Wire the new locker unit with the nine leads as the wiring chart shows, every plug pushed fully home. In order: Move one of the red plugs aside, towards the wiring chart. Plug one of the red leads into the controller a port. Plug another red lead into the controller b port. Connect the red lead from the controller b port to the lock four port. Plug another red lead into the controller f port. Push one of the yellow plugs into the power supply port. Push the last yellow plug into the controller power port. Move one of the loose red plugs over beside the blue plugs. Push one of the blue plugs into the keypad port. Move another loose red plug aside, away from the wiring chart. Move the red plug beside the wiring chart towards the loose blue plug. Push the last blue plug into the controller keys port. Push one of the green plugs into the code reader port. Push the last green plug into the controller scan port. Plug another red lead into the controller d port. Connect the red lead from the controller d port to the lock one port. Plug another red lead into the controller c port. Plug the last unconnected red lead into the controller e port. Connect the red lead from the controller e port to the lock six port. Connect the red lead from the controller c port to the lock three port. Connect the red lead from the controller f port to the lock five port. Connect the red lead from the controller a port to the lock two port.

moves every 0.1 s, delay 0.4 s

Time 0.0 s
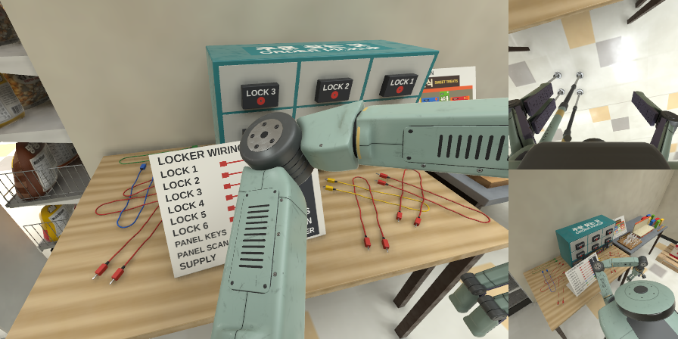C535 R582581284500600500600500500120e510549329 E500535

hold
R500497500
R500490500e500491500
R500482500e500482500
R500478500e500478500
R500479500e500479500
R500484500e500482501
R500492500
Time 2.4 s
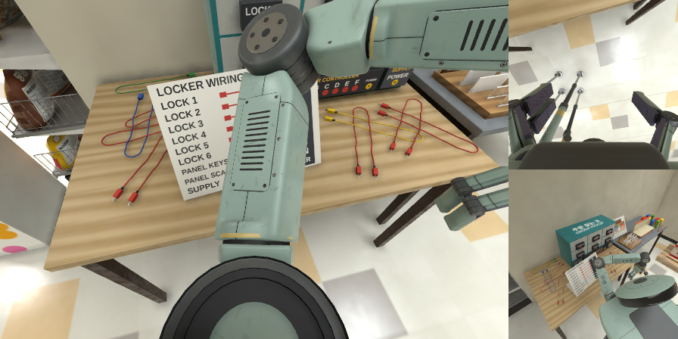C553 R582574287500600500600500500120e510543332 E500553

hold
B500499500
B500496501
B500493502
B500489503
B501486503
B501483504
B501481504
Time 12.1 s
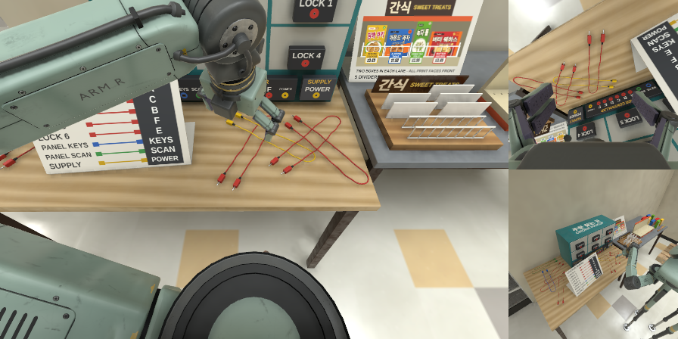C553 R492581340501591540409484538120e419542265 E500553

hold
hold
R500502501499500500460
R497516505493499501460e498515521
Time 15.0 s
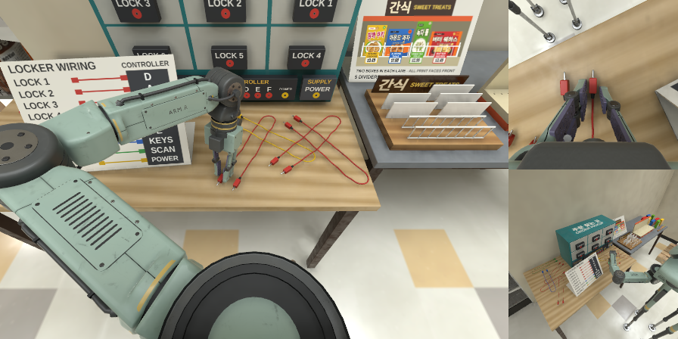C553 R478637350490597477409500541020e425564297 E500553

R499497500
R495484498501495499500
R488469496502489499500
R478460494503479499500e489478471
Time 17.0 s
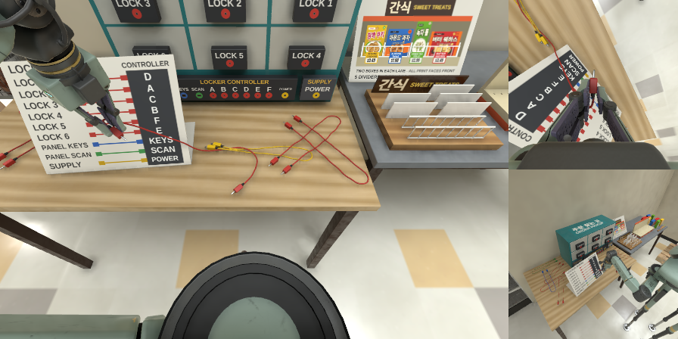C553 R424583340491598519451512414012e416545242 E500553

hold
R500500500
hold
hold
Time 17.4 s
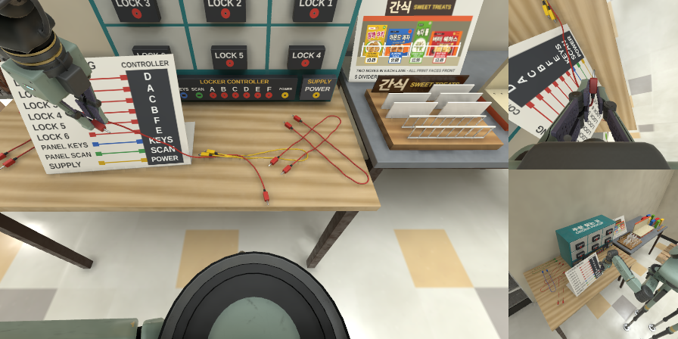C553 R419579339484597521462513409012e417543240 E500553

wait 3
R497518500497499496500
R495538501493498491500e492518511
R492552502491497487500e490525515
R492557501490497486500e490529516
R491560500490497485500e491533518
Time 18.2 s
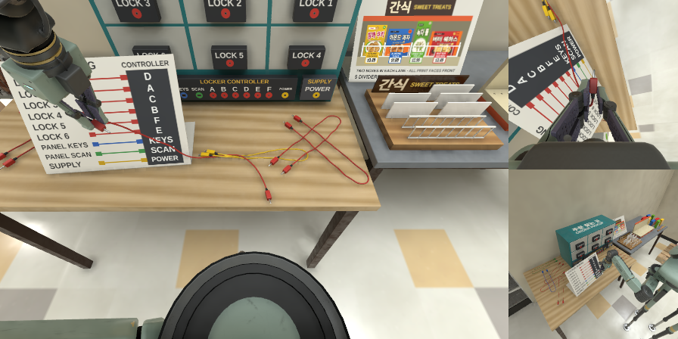C553 R419579339485597520461513409012e417543240 E500553

R492559501490496486500e492536519
R493556501491497488500e494535518
R494552500493498490500e497529513
R496540500496498494500
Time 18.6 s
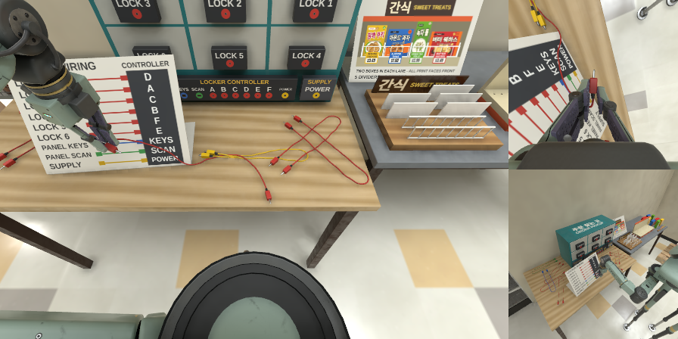C553 R416599340502600507467507406012e413553246 E500553

R498527500499499497500
R500519500
R500517499
R500514500
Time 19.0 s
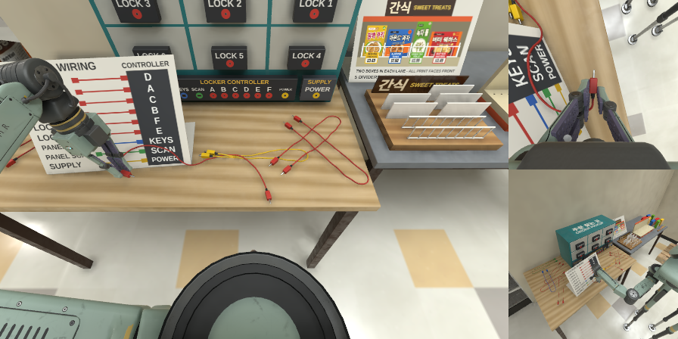C553 R413624340521598494472501404012e411568254 E500553

R500510500
R500506500
R500502500500500500513
hold
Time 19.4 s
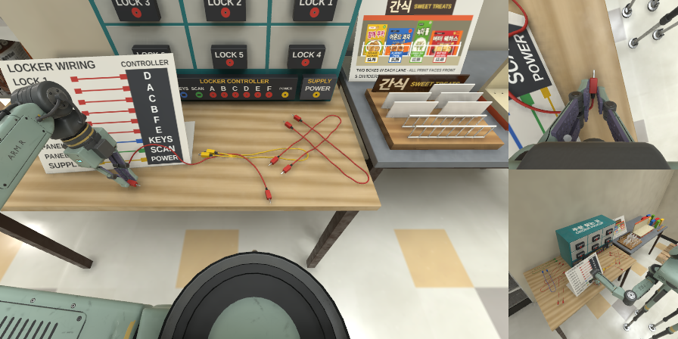C553 R413633340524597494473500404012e411574254 E500553

hold
R500500500
Re500495501
hold
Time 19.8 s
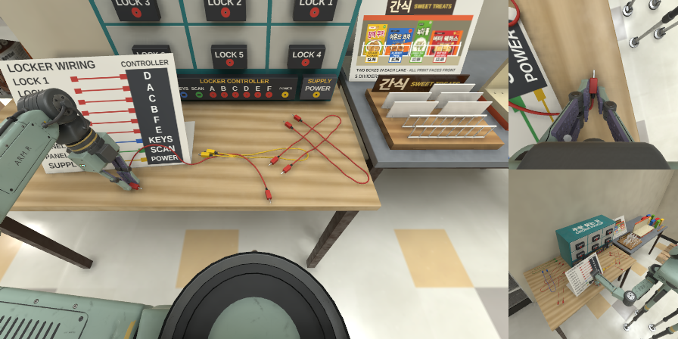C553 R412636340524597494473500404012e410575254 E500553

hold
hold
hold
hold
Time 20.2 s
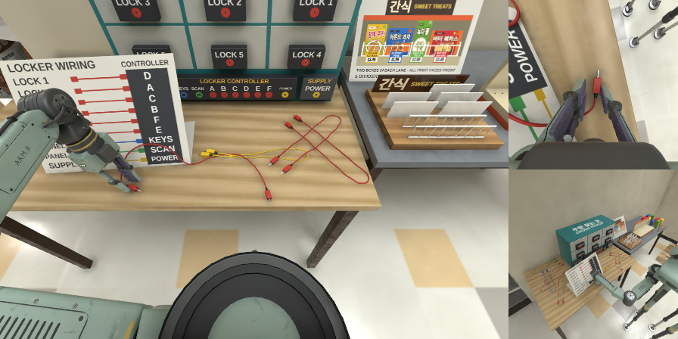C553 R412637340524597494473500404025e410575254 E500553

R508489500500502500511
R517477499500505501500
R530469499499510501500
R540468498499513501500e502481507
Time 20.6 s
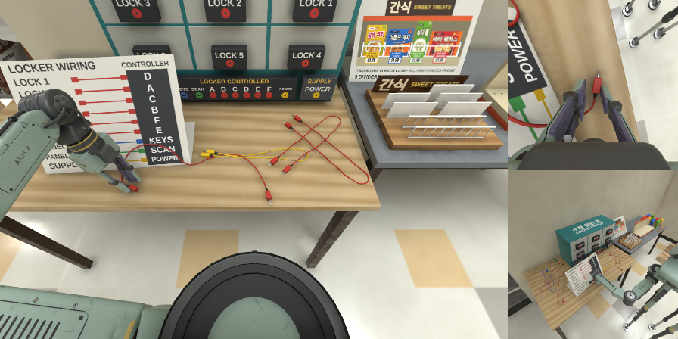C553 R412637340524597494473500404025e410575254 E500553

R547471498499515500500e502483507
R551474498500516500500e503484512
R554481498500517500500e503489515
R554490498499517499500e503494518
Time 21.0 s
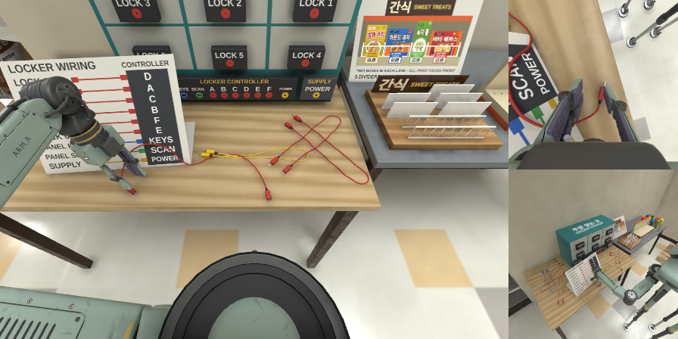C553 R420628340522597491465500406036e411571255 E500553

R556496498499518499500e504497524
R557499498500518499500e505498526
R559502498500519499500e507499531
R557504498500518499500e509501534
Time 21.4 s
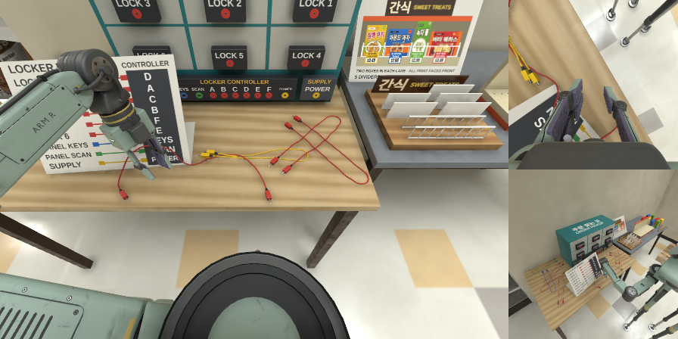C553 R441618339518597486444499417036e412564259 E500553

R557505498500518499500e511502537
R555505498500517499500e514502539
R556505498499518499500e518501543
R556506498499518499500e522502545
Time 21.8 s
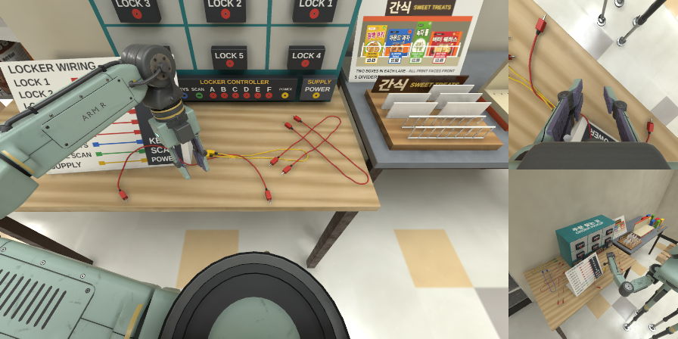C553 R466617338514597481424499435036e414563270 E500553

R549509498500515499500e521505539
R539512498500512499500e519505531
R525515498500508499500
R512514500500503499500
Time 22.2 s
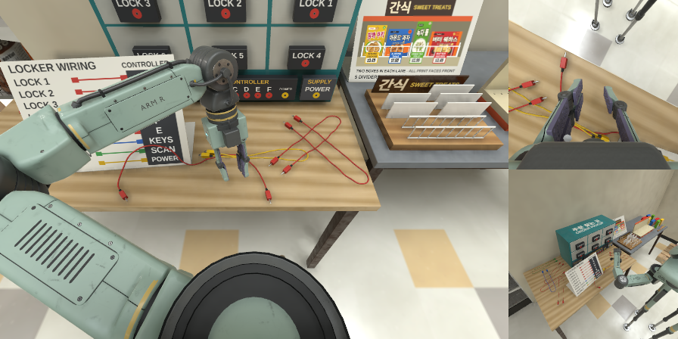C553 R491619337509597478409499458036e420563288 E500553

R504508500
hold
R500501500501500500500
hold
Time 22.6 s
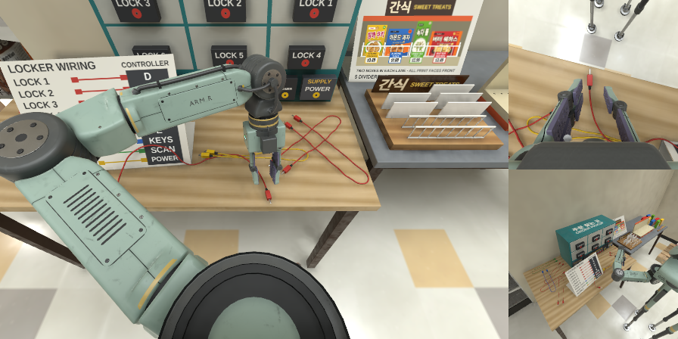C553 R508624336505597476403499476036e429565302 E500553

hold
R500511499500500500485
R500523499500501499500
R501526500
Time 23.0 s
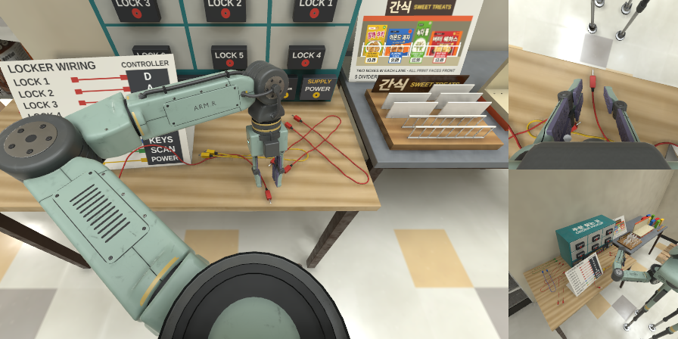C553 R509626336505597476403500477036e429566303 E500553

R500520500e500509501
R500511499e500501500
R500504500500500500479
R500500500
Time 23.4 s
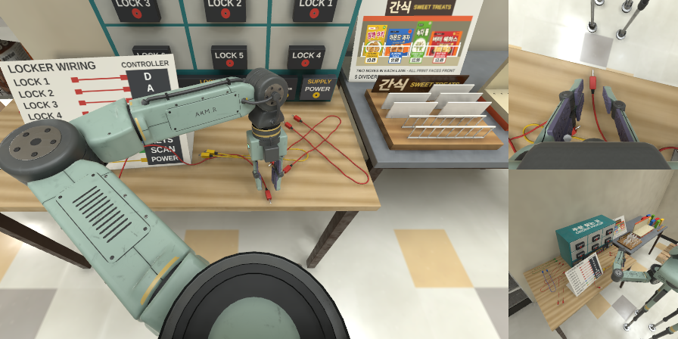C553 R509631336506597476403500478030e429569303 E500553

hold
hold
hold
hold
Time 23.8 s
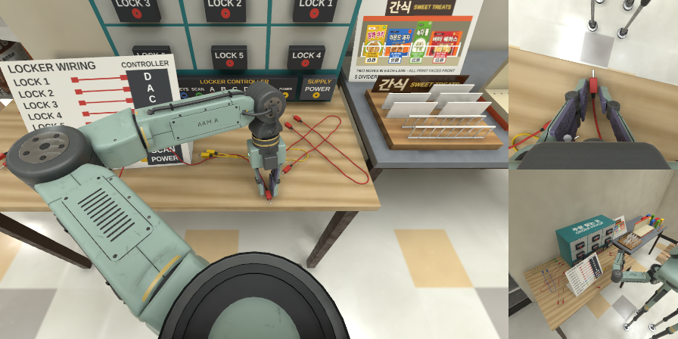C553 R509637336506597476403500478018e429572304 E500553

R500497500500499500500
R498484503501495500500
R496470506502490501500
R494464512502482501500e496478491
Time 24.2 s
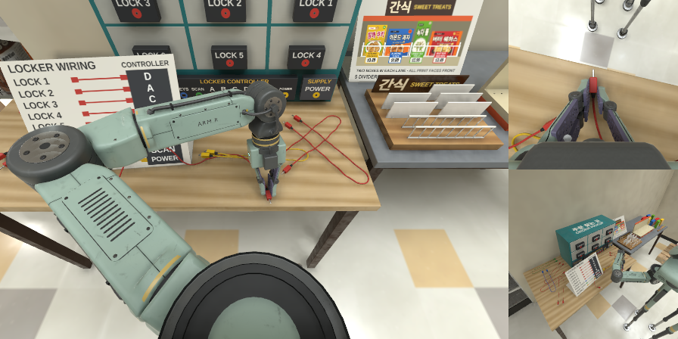C553 R509637336506597476403500478012e429571304 E500553

R491466518503475502500e496475489
R486466528503470502500e498476490
R482465536503466502500e500477492
R480468539503467503500e503478496
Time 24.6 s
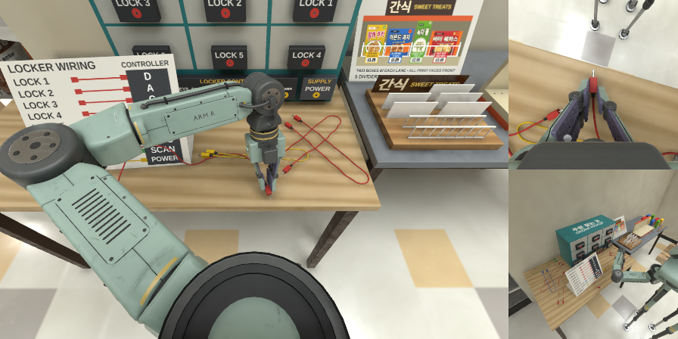C553 R508630337507597478405500470012e428568302 E500553

R481472537502471503500e506478499
R486479529502478502500
R490486520502485501500
R495494510501493501500
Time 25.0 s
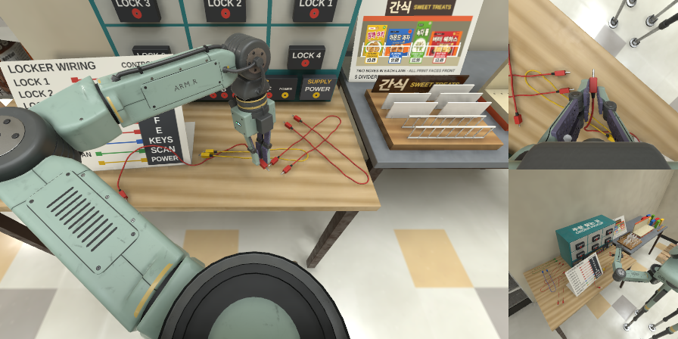C553 R502615349512598487426500432012e427558298 E500553

hold
R500500500
hold
R499500501500498500500
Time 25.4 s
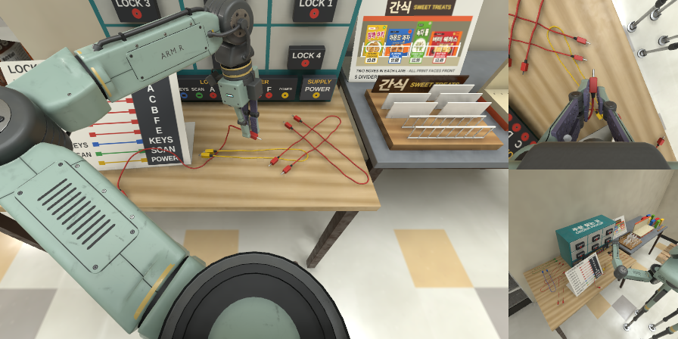C553 R496605362513599493454500411012e429551298 E500553

R494502510501489502500
R488504520501479504500e504493502
R484505527501472505500e508489505
R481506531501467505500e509492508
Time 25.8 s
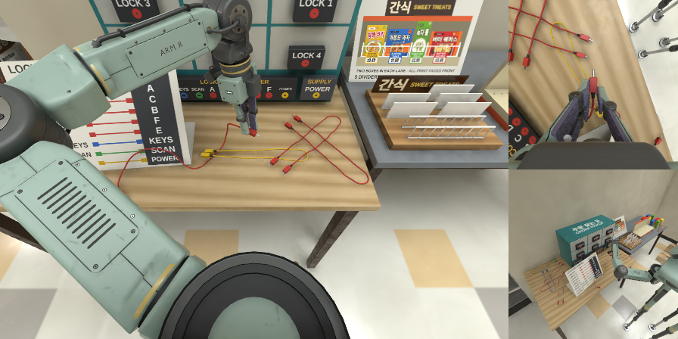C553 R495605362512599494455500411012e429551298 E500553

R480507534501464505500e508506514
R480507534501465505500
R481508533501465502500
R481507532501464499500
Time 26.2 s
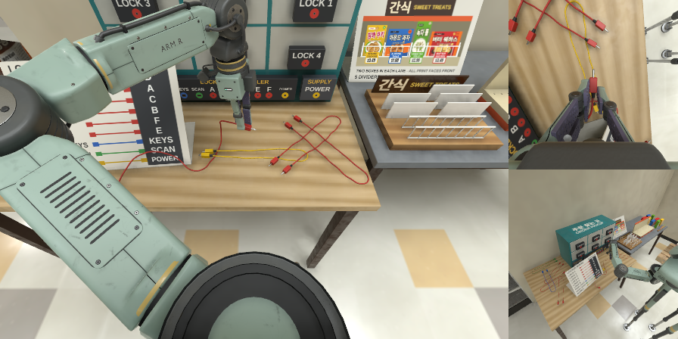C553 R491606370509600497481499402012e431548299 E500553

R481508530503465497500e504505507
R481509530504465496500e503503505
R482508530505465496500e502505504
R482508529506465496500e501506504
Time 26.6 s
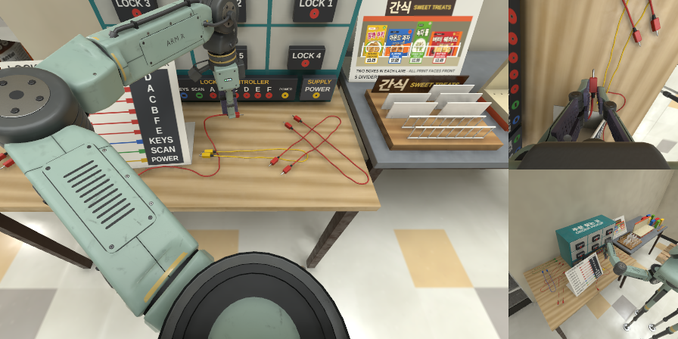C553 R482609384504600501534500406012e435551305 E500553

R482509530506464497500e503504505
R483509530506465498500e505503506
R485508527506469499500e506502506
R487509524506473499500e506503507
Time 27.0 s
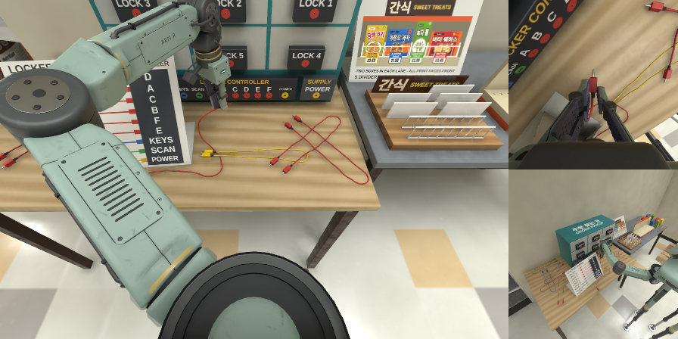C553 R474613398507599508577500436012e437553308 E500553

R491513517504480500500e505505506
R495517511503489500500e503507506
R498521507502495500500
R499520504
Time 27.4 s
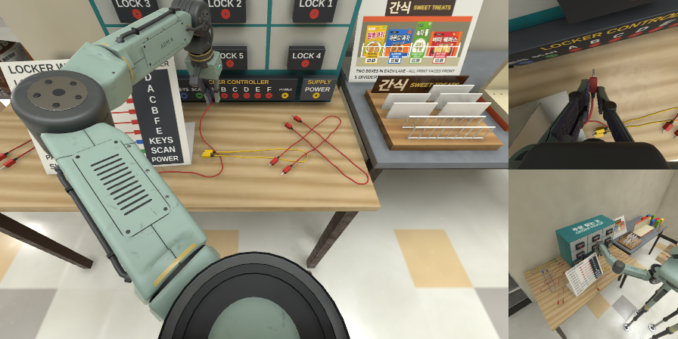C553 R466617410504598519598500482012e439555311 E500553

R500513502
R500504500
hold
hold
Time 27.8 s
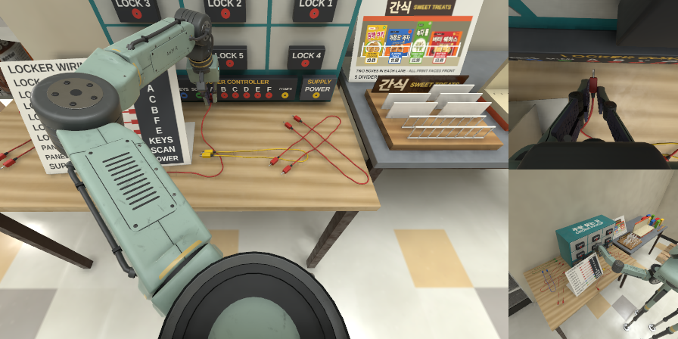C553 R463623416500597524600500503012e441558314 E500553

hold
hold
hold
R500499502499499501500
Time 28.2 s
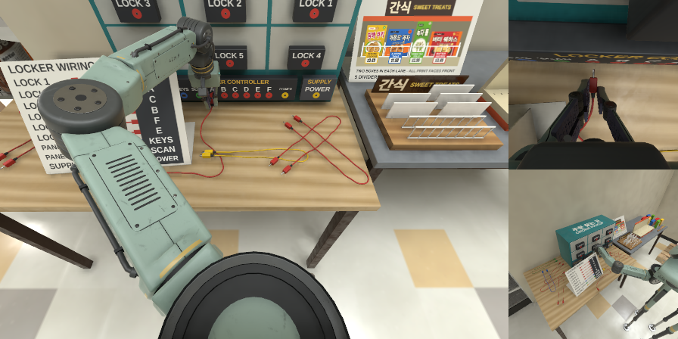C553 R463627416500597524600500502012e441560314 E500553

R499499504
R499499505
R499500505500499500500
R500500505
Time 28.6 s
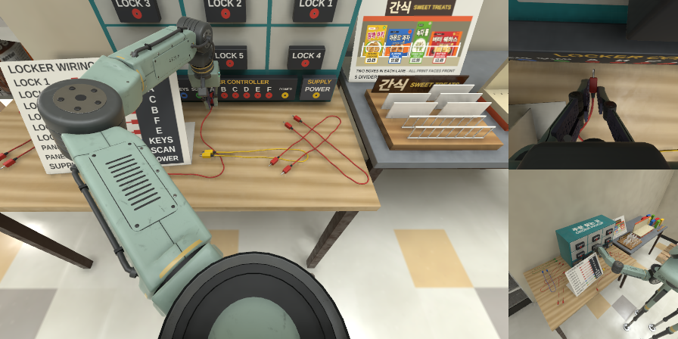C553 R463626416500597524600500502012e441560314 E500553

R500500505
R500499505
R500499504
hold
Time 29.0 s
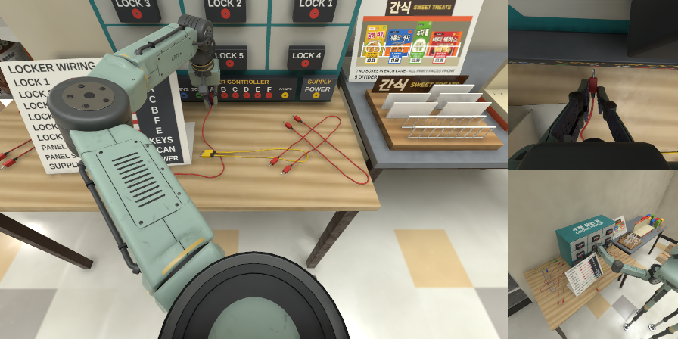C553 R463626418499597523600500504012e443560317 E500553

R500501502
hold
hold
R500501504
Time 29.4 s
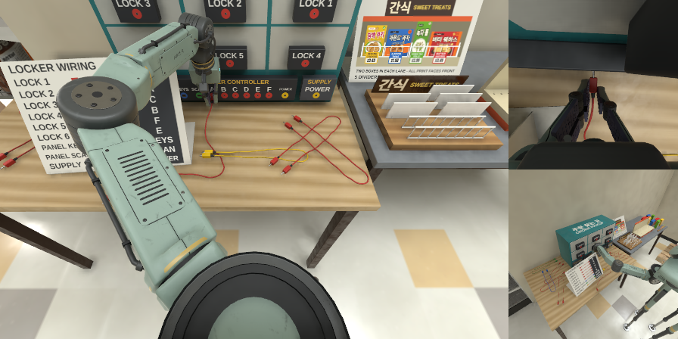C553 R463626420499597523600500504012e444561318 E500553

R500501508
R500502510
R500503510
R500504509504500500500
R500504505506500500500
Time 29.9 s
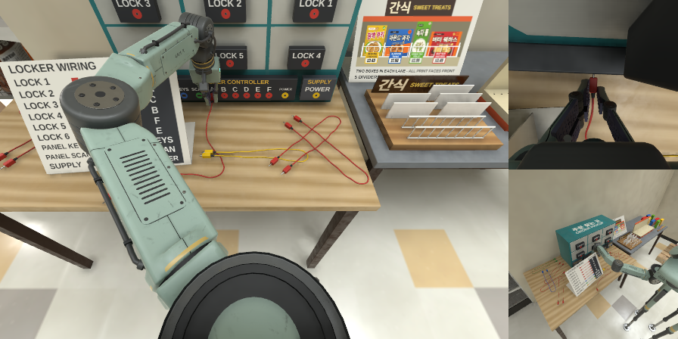C553 R463626421499597523600500504012e445561318 E500553

R500501503503500500500
R500499501498500500500e505496503
hold
hold
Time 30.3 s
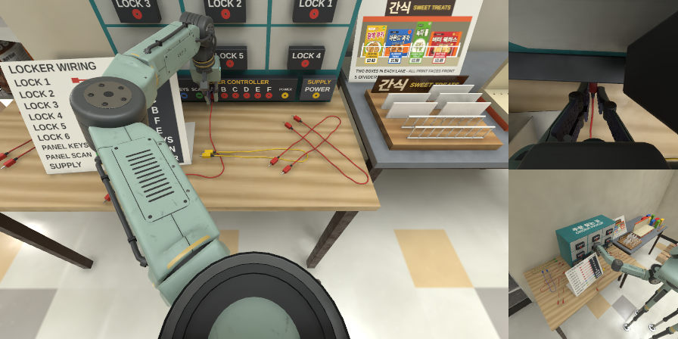C553 R463626423499597524600501504012e446562320 E500553

hold
R500500501500500500512
hold
hold
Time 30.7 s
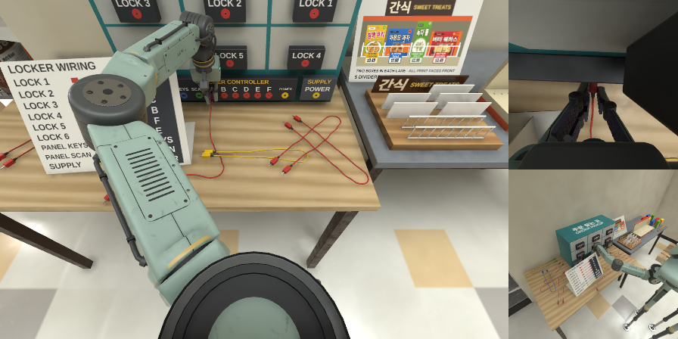C553 R463626422498597523600501504012e447561320 E500553

hold
hold
hold
R500494498
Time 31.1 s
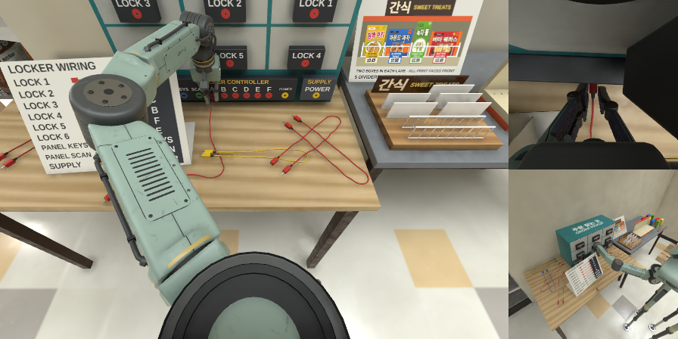C553 R463626423498597523600501504019e447561320 E500553

R501483494
R503478491500499500500
R506481490499498500500
R517488490499495500512
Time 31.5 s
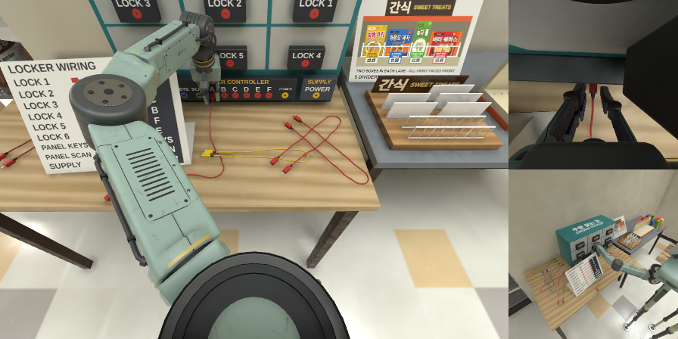C553 R463626423498597523600501504024e447561320 E500553

R530495489500492500500e503487498
R541501487500489500500e508485501
R549503485500486500500e513486505
R554505484500485500500e517489509
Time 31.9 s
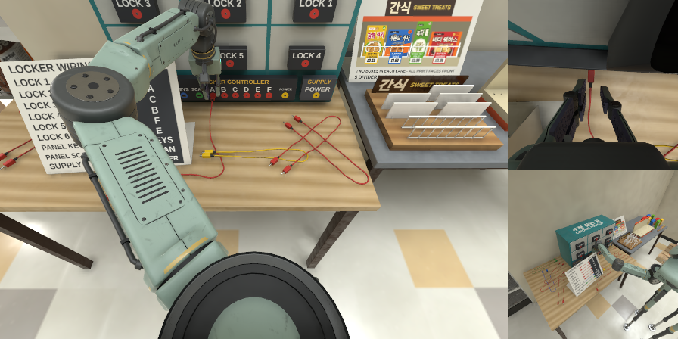C553 R465618419498597523600501507024e445557317 E500553

R557506484500484500500e521491511
R555506484500484500500e521500514
R556506483499484500500e522506516
R556506484499485500500e528503517
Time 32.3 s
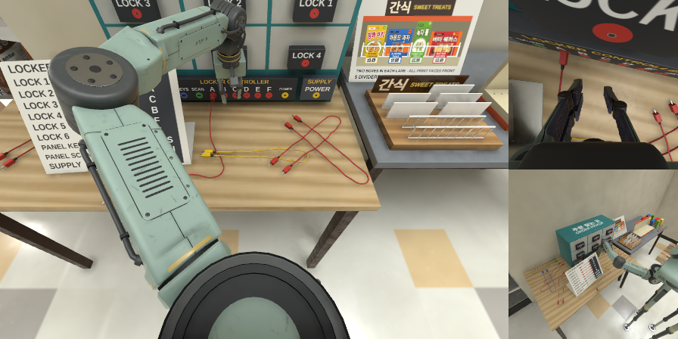C553 R484618413494597523597501525036e448551318 E500553

R556505484500485500500e532499516
R550507486501486500500e530501514
R542509488500488499500e527502512
R530513491500491499500
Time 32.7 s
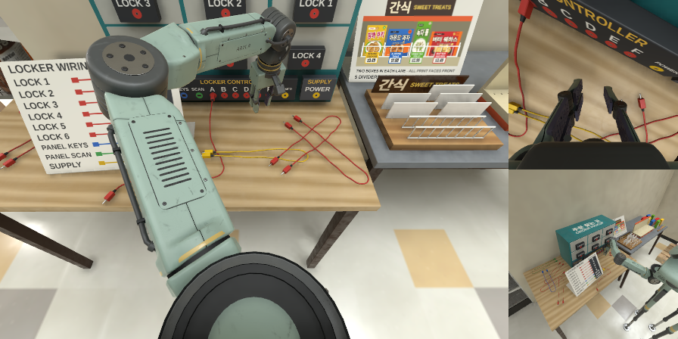C553 R509621406488597520588501547036e457550323 E500553

R516515495500495500500
R506513498
hold
R500502500
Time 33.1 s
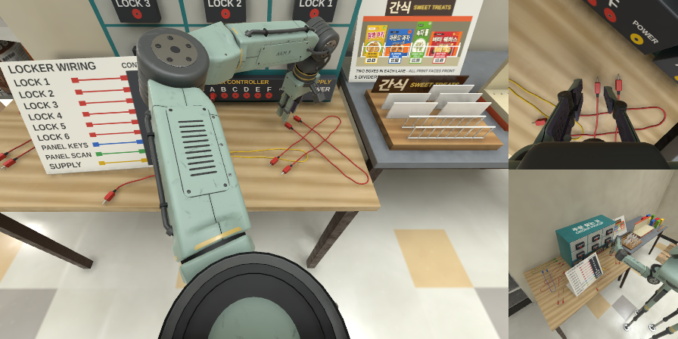C553 R529624400485597518578501563036e470550330 E500553

hold
hold
R500509500500502500485
R500519500501504499500
